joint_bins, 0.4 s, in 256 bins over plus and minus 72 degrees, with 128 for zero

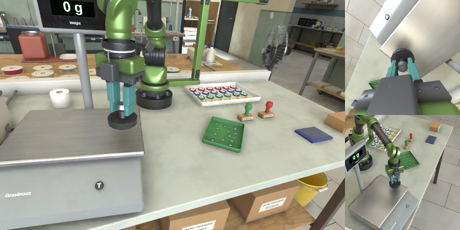R joints 23 19 -3 94 -21 78 -5, 385 -187 185, 1 -1 -100, -69 -72 0, 29. Camera 821 -233 412, -81 33 -49, 34 94 7

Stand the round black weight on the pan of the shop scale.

129 136 126 128 133 118 137 0
